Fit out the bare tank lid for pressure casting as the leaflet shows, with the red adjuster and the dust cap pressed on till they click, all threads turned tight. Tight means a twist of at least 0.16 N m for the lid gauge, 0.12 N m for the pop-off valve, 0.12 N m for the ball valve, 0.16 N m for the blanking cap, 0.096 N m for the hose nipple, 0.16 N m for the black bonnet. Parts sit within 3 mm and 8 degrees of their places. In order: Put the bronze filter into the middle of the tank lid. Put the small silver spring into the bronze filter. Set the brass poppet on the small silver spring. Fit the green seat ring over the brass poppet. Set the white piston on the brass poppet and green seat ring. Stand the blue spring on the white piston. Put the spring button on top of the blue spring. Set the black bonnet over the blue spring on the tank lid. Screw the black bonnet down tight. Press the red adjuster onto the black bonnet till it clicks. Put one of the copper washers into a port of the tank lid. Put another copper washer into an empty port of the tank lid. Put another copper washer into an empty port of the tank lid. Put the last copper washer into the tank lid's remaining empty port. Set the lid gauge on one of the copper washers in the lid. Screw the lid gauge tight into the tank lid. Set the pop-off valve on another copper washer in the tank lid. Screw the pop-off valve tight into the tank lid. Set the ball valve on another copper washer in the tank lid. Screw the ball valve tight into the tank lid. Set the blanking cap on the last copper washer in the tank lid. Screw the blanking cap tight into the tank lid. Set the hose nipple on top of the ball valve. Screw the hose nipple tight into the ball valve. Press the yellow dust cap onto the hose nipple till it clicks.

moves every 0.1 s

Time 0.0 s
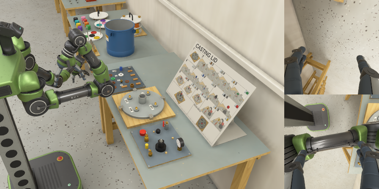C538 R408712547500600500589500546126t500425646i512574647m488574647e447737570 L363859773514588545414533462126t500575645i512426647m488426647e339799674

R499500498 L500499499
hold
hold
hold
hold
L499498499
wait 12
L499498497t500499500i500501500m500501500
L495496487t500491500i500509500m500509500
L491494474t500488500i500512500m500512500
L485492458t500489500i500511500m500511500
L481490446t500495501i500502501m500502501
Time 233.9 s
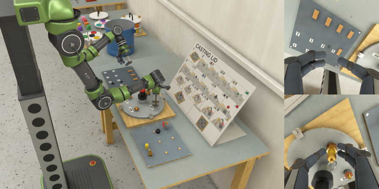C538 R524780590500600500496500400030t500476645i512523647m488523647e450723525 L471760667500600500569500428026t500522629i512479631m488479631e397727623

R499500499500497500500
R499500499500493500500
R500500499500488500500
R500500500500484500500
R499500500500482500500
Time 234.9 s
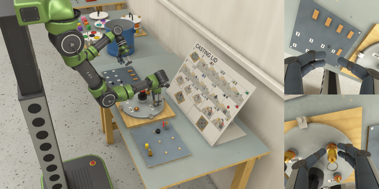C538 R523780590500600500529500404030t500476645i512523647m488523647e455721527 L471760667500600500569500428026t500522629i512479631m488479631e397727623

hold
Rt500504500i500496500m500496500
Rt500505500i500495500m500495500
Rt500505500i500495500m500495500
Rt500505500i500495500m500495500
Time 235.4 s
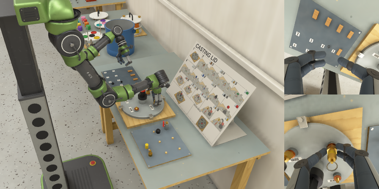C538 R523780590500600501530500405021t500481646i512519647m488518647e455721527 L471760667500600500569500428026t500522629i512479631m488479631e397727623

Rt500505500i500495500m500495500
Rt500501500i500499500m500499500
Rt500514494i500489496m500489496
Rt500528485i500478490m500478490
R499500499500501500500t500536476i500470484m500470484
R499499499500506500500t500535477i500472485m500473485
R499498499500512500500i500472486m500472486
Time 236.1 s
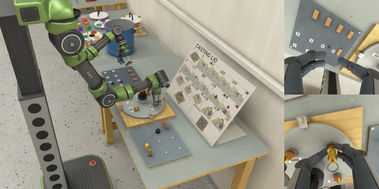C538 R523780590500600500528500404013t500485644i512515646m488515646e455721527 L471760667500600500569500428026t500522629i512479631m488479631e397727623

R500498499500517500500t500534479
R500498498500519500500
R500498498500519500500
R499498498500519500500
R499498498501520500500
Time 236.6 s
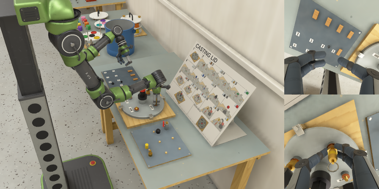C538 R524780590500600499504499400013t500485644i512515646m488515646e451723526 L471760667500600500569500428026t500522629i512479631m488479631e397727623

R499498498501519500500
R499498498501514500500
hold
hold
hold
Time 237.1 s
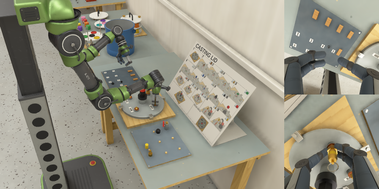C538 R524780590500600500487500401013t500485644i512515646m488515646e449724525 L471760667500600500569500428026t500522629i512479631m488479631e397727623

hold
R499499499500500500500
hold
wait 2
R499499499500500500500
hold
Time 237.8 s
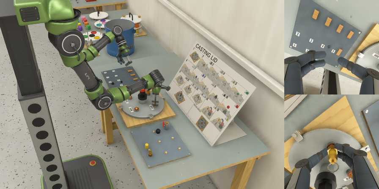C538 R524781590500600499489499401013t500485644i512515646m488515646e449723525 L471760667500600500569500428026t500522629i512479631m488479631e397727623

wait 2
Rt500525487i500479491m500479491
R499498498501502500500t500508497i500494498m500494498
R499498498501503499500t500499500i500501500m500501500
Rt500498500i500502500m500502500
Rt500498500i500503500m500503500
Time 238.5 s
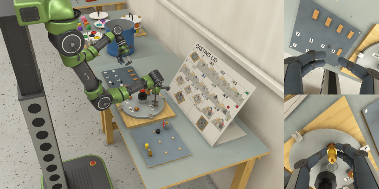C538 R524780590500600500487500401019t500481645i512518646m488517646e449724524 L471760667500600500569500428026t500522629i512479631m488479631e397727623

R499499499500501500500t500497500i500504500m500505500
Rt500495500i500504500m500506500
Rt500495500m500505500
hold
Rt500499501i500501500m500501500
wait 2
R500499499
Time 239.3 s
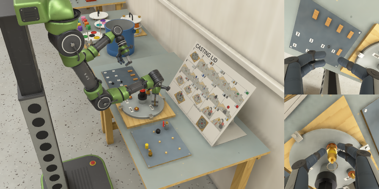C538 R524780590500600500486500401030t500476646i512523646m488523646e449724524 L471760667500600500569500428026t500522629i512479631m488479631e397727623

hold
R500495499
R499484499
R499470499
R499454499
R501446495500498500500t500495500i500505500m500505500
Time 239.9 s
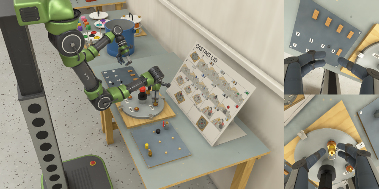C538 R524772590500600500486500401030t500476646i512523646m488523646e449724525 L471760667500600500569500428026t500522629i512479631m488479631e397727623

R506454478500494500500t500493500i500507500m500507500
R512469459500489500500
R517487444500485500500i500504500
R519499438500484500500
R519508437500483501500
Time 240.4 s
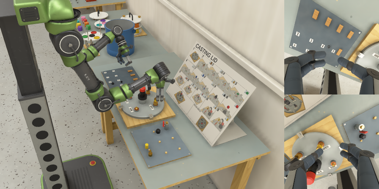C538 R529760574501600500501500400044t500469646i512530647m488530646e452723521 L471760667500600500569500428026t500522629i512479631m488479631e397727623

R518514437500483501500
R518520439500483500500
R516525444499484500500
R513528455499486500500
R509527468499489500500
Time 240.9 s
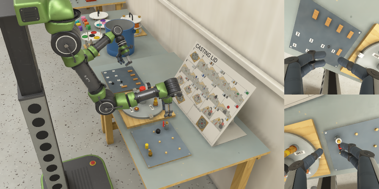C538 R537769550500600500525500403044t500469646i512530647m488530646e457722515 L471760667500600500569500428026t500522629i512479631m488479631e397727623

R505519483500493500500
R501509492
hold
hold
hold
R499500500
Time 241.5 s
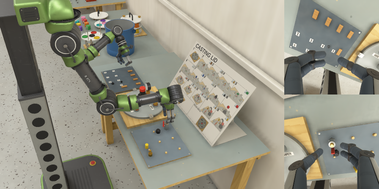C538 R538774545500600500531500405044t500469646i512530647m488530646e459722514 L471760667500600500569500428026t500522629i512479631m488479631e397727623

R499501500500497500500
R499503500500494500500
R499508500500494500500
R499514500500495499500
R499519500
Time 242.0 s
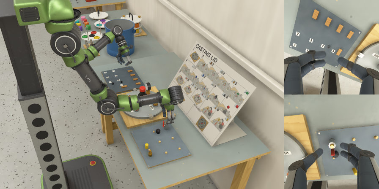C538 R538776546500600500537500407044t500469646i512530647m488530646e459721514 L471760667500600500569500428026t500522629i512479631m488479631e397727623

R499521500
R499522500
R499521500500500500500
R499514500
R499507499
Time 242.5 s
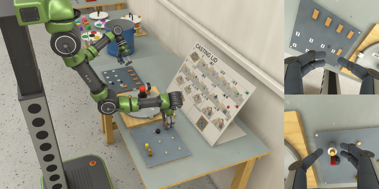C538 R538785546500600500537500407044t500469646i512530647m488530646e460721514 L471760667500600500569500428026t500522629i512479631m488479631e397727623

hold
hold
R499499500
Rt500505500i500495500m500495500
hold
Rt500505500i500495500
